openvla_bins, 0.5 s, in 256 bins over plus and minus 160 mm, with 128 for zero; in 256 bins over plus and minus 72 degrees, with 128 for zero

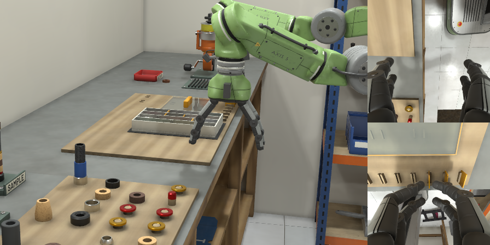R 163 -88 1897, 13 96 23, 20 -25 95, 13, tips 19 -15 147, 18 14 147, -18 14 146, -18 -15 147. L 97 37 1360, -3 96 27, 98 8 -19, 126, tips 18 74 147, 18 -74 147, -18 -74 146, -18 74 147. Base. Camera 1262, 3 -96 -26

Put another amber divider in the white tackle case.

127 138 131 128 128 128 27 128 128 128 128 128 128 128 128 128 128 128 128 128 128 128 128 128 128 255 128 128 128 128 128 128 128 128 128 128 128 128 128 128 128
